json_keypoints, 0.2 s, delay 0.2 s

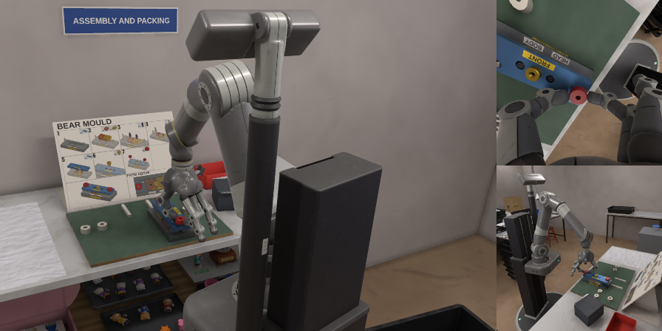R 468 -48 67, 0 0 -100, -97 -23 0, 28, tips 0 -28 157, 30 101 173, 0 23 160, -30 105 170. Base. Camera -639 730 812, 67 -63 -38, -66 -75 6
{"arm": {"points": [467.1, -48.4, 187.0, 490.8, -42.9, 67.1, 444.3, -53.8, 66.9], "thumb": [0.0, -28.3, 157.5], "index": [30.3, 101.4, 173.1], "middle": [0.0, 22.8, 159.9], "ring": [-30.3, 104.8, 170.0]}, "base": [0.0, 0.0, 0.000]}

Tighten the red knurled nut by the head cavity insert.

{"arm": {"points": [467.5, -49.7, 186.7, 480.5, -24.9, 66.8, 455.0, -74.0, 66.6], "thumb": [0.0, -31.7, 157.5], "index": [30.3, 110.7, 168.0], "middle": [0.0, 27.2, 160.0], "ring": [-30.3, 112.1, 165.8]}}
